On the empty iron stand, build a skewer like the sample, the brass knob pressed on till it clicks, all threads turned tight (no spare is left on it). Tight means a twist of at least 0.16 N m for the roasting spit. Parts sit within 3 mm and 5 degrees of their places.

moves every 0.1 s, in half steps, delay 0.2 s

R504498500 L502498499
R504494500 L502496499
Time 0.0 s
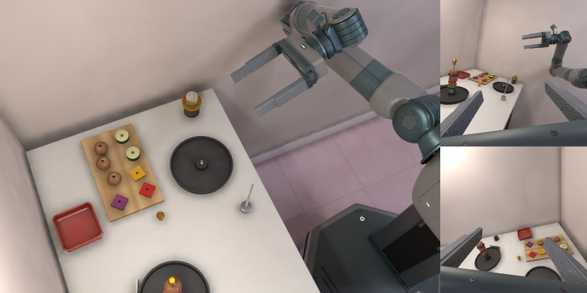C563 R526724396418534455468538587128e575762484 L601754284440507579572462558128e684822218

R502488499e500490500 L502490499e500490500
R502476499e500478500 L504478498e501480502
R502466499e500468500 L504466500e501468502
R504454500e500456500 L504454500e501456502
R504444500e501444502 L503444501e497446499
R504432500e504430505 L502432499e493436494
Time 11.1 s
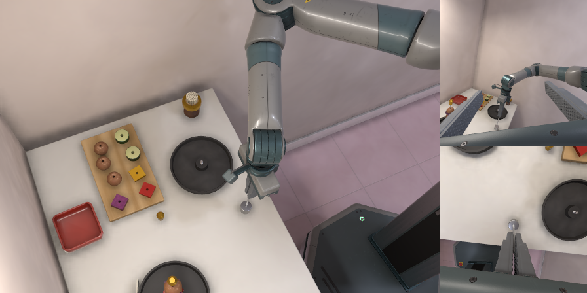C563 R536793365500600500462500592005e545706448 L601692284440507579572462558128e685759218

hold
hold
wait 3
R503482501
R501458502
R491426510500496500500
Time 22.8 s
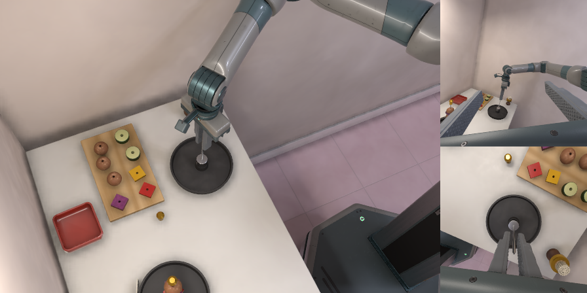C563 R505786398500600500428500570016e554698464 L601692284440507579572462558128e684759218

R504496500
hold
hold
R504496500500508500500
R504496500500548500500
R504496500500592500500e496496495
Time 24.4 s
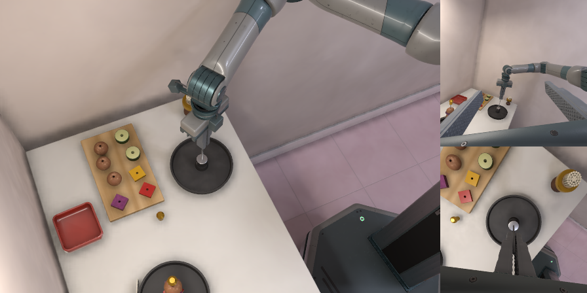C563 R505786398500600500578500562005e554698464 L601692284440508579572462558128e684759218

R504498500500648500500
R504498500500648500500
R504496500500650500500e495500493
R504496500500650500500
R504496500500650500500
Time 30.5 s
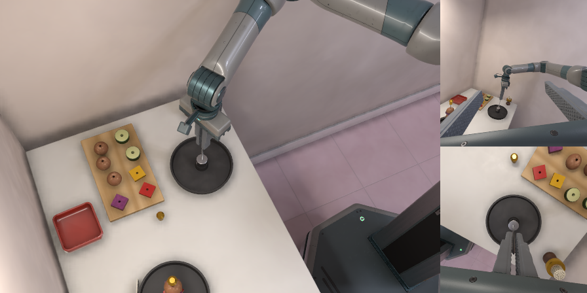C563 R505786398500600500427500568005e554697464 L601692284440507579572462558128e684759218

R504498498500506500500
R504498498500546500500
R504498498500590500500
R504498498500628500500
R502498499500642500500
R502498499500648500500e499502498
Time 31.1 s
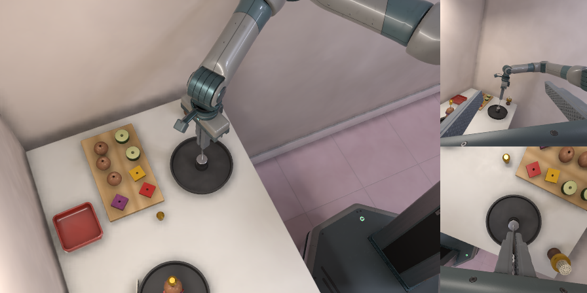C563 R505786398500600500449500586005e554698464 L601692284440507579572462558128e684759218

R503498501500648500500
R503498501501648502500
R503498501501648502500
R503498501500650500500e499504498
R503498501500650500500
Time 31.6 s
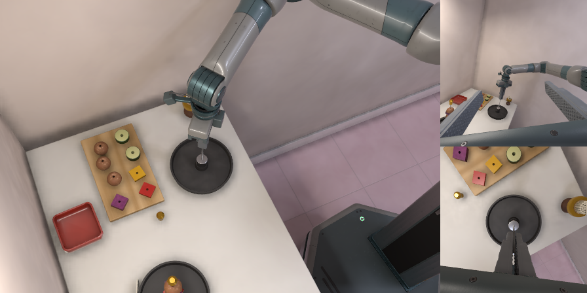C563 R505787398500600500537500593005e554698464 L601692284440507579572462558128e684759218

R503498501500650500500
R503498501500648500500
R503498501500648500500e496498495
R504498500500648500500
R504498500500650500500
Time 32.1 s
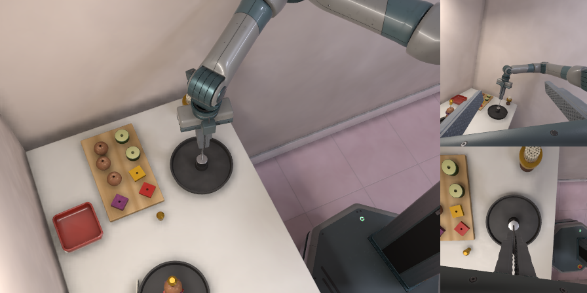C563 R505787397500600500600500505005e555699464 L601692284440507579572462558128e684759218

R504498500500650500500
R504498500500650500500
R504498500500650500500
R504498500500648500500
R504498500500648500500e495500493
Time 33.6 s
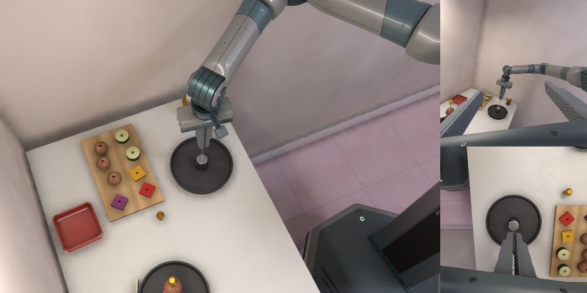C563 R505787398500600500400500493005e555701464 L601692284440507579572462558128e684759218

hold
R504498498500508500500
R502496499
hold
hold
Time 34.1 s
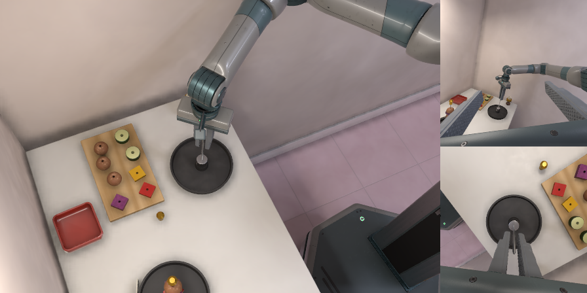C563 R505787398500600500404500529016e555702464 L601692284440507579572462558128e684759218

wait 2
R502498499500454500500
R504498498500408500500
R504498498500368500500
R504498500500356500500e497494497
R503496501500352500500
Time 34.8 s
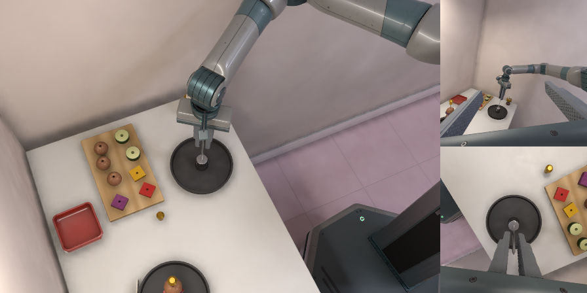C563 R505787398500600500400500502016e555702464 L601692284440507579572462558128e684759218

R503496501500352500500
R502498499500350500500
R502498499500350500500
R502498499500350500500e497494497
R503496501500350500500
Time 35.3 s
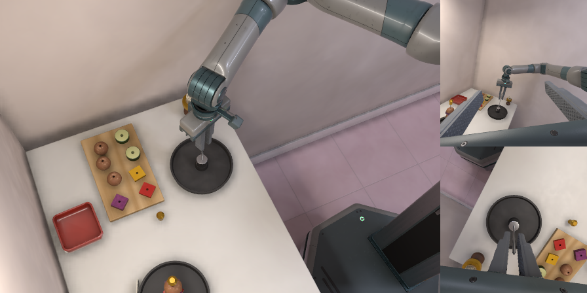C563 R505787398500600500447500415016e555701464 L601692284440507579572462558128e684759218

R503496501500350500500
R504498500500352500500
R504498498500352500500
R504498498500352500500e496496495
R502498499500350500500
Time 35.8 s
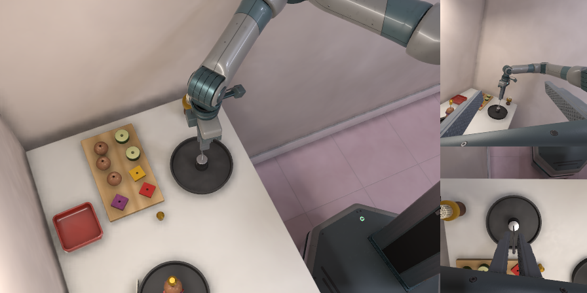C563 R505787398500600500547500412016e555700465 L601692284440507579572462558128e684759218

R502496499500350500500
R502498499500350500500
R504498500500350500500
R504498500500350500500e496494495
R503498501500350500500
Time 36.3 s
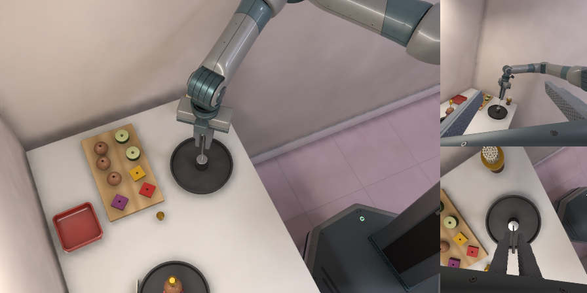C563 R505787398500600500600500496016e554699464 L601692284440507579572462558128e684759218

R502496499501352502500
R502496499499352503500
R502498499500350500500
R503498501500350500500
R503498501500350500500e497494497
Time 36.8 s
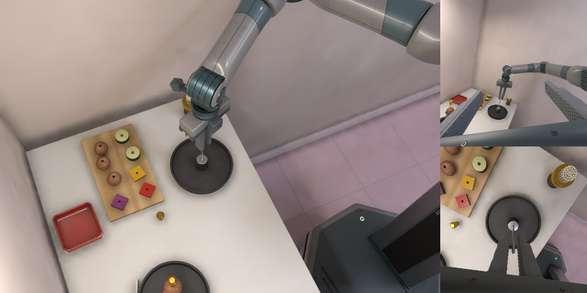C563 R505787398500600500554500584016e554699464 L601692284440507579572462558128e684759218

R504496498500352500500
R504496498500350500500
R504496498500358500500
R502498499500396500500
hold
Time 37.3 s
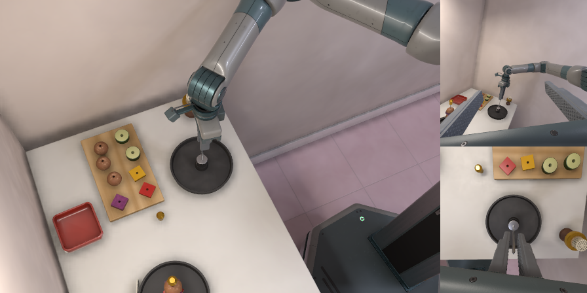C563 R505787398500600500455500589016e554698464 L601692284440507579572462558128e684759218

hold
R503498501500494500484
hold
hold
hold
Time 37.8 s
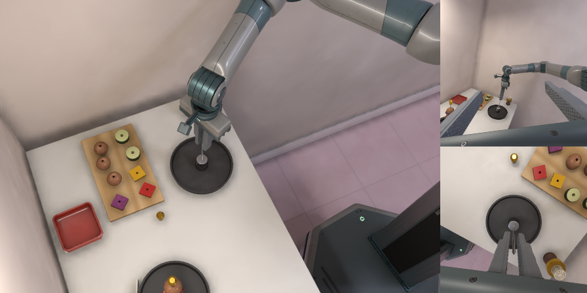C563 R505787398500600500426500568004e554698464 L601692284440507579572462558128e684759218

R504496500500508500500
R504498498500548500500
R504498498500592500500e496496495
R504498498500628500500
R504498500500642500500
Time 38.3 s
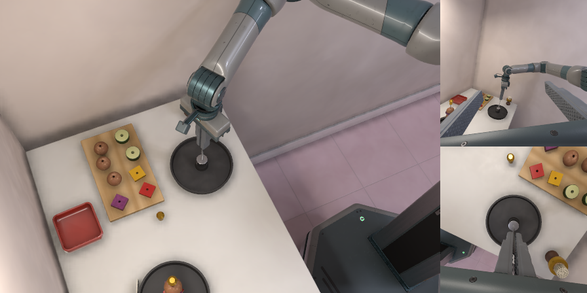C563 R505787398500600500435500576005e554698464 L601692284440507579572462558128e684759218

R503498501500646500500
R503498501500648500500
R503498501500650500500
R504498500500650500500
R503498501500650500500e498504496
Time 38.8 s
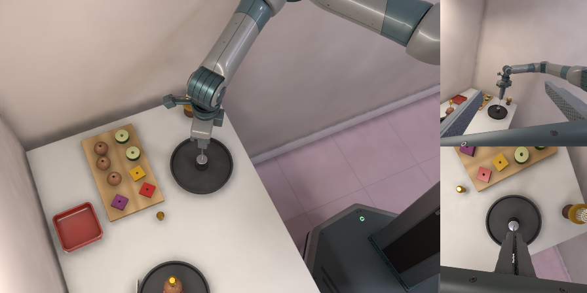C563 R505787398500600500537500593005e554699464 L601692284440507579572462558128e684759218

R504498500500648500500
R503498501500648500500
R504498500500648500500e495502493
R504498500500650500500
R504498500500650500500
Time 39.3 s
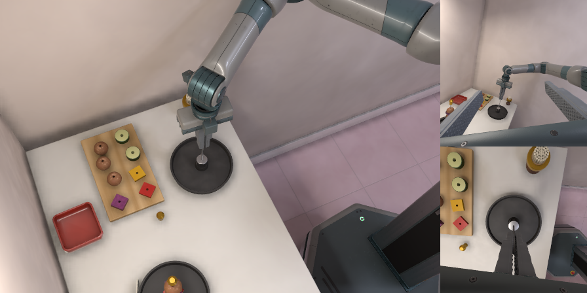C563 R505787398500600500599500515005e555699464 L601692284440507579572462558128e685759219

R504498500500650500500
R504498500500648500500
R504498500500648500500e495500493
R504498500500648500500
R504498500500650500500
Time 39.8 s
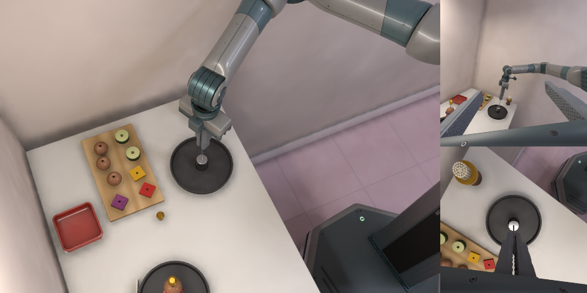C563 R505787398500600500563500422005e555700465 L601692284440507579572462558128e684759218

R504498500500650500500
R504498500500650500500
R504498500500650500500
R504498500500648500500
R504498500500648500500e495500493
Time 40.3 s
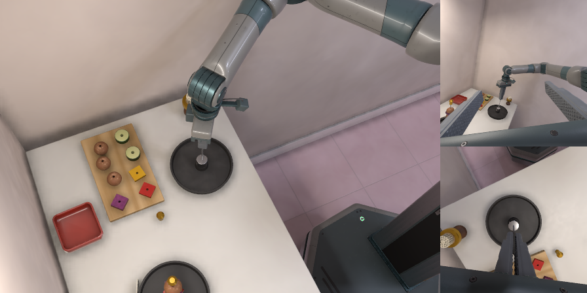C563 R505787398500600500465500406005e555701465 L601692284440507579572462558128e684759218

R504498500500648500500
R504498500500650500500
R504498500500650500500
R504498500500642500500
R504498500500604500500
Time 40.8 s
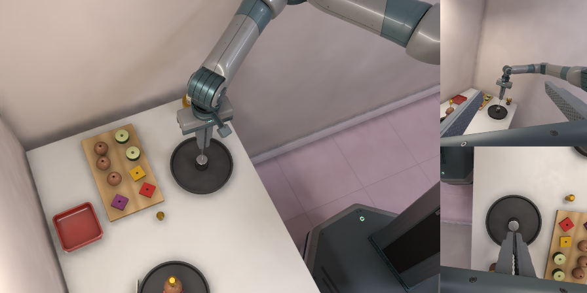C563 R505787398500600500401500483005e555701464 L601692284440507579572462558128e684759218

R504496500500560500511
R504496500500526500500
R502496499
hold
hold
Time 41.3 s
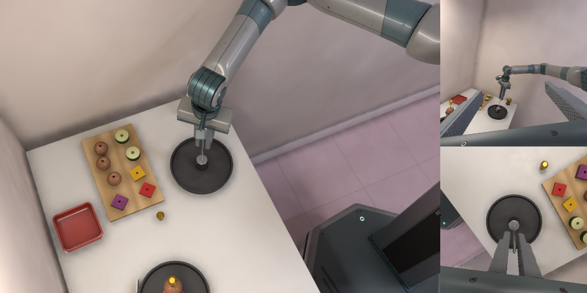C563 R505787398500600500405500530016e555702465 L601692284440507579572462558128e684759218

hold
hold
hold
R504498498500454500500
R504498498500408500500e496496495
R502498499500368500500
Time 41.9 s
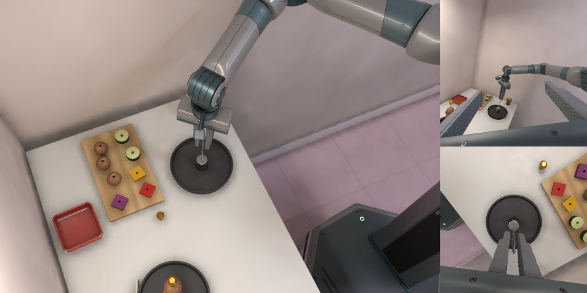C563 R505787398500600500404500529016e555702464 L601692284440507579572462558128e684759218

R502496499500356500500
R503496501500352500500
R504498500500350500500
R504498500500350500500e497494497
R502498499500350500500
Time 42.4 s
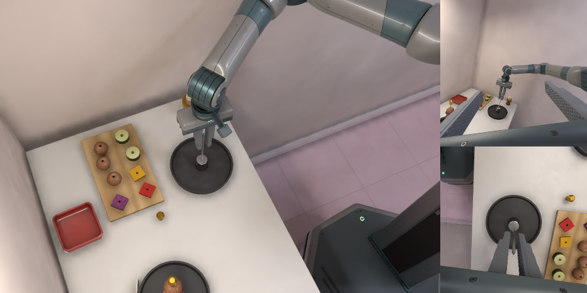C563 R505787398500600500417500444016e555701464 L601692284440507579572462558128e684759218

R502496499500352500500
R502496499500352500500
R504498500500350500500
R503498501500350500500e496496495
R503498501500350500500
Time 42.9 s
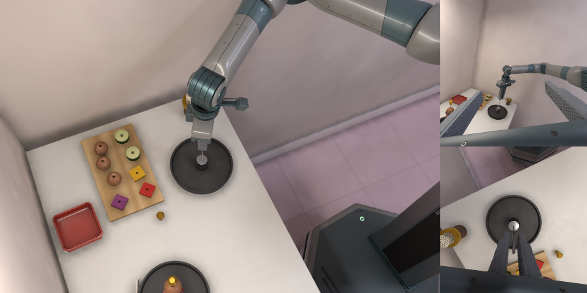C563 R505787398500600500506500400016e555700464 L601692284440507579572462558128e684759218

R502498499500350500500
R504498498500350500500
R504496498500350500500e496496495
R502496499500352500500
R502496499500352500500
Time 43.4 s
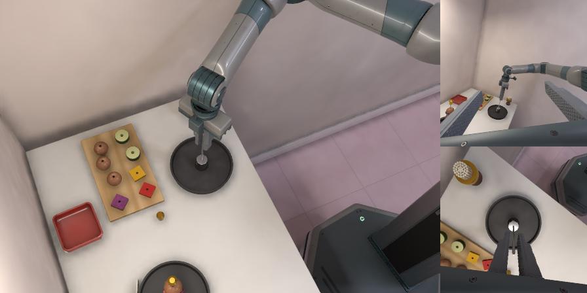C563 R505787398500600500590500456016e554700464 L601692284440507579572462558128e684759218

R502498499500352500500
R502498499500350500500e496496495
R502498499498350501500
R502498499498350501500
R503498501498350501500
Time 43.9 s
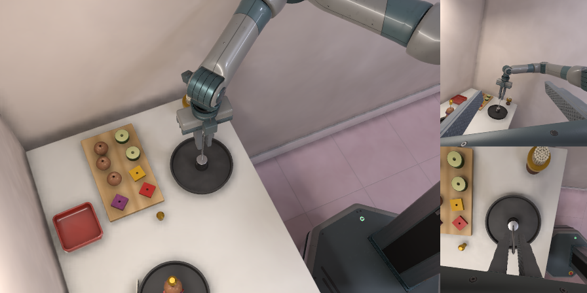C563 R505787398501600500584499555016e554699464 L601692284440507579572462558128e684759218

R504498500501350502500
R504496500501350502500e496494495
R504496500501352502500
R502496499500352500500
R502498499500358500500
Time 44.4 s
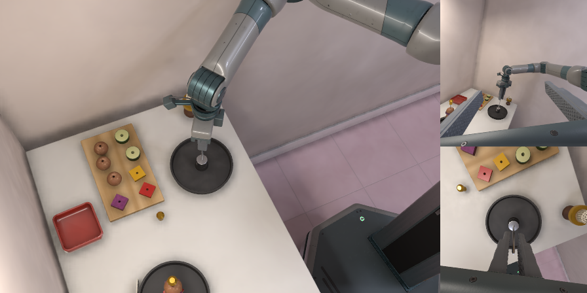C563 R505787398500600500494500600016e554698464 L601692284440507579572462558128e684759218

R502498499500396500500
hold
hold
R503498501500494500484
hold
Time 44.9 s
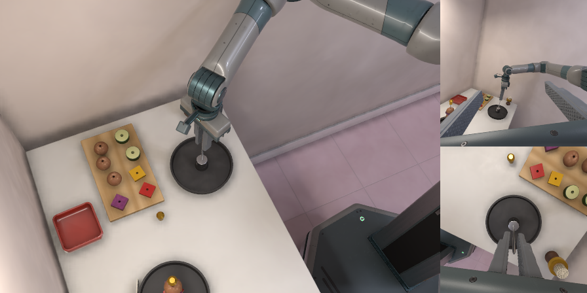C563 R505787398500600500427500569016e554698464 L601692284440507579572462558128e685759219

hold
hold
R504498498500508500500
R504498498500542500500
R504498498500582500500e496498495
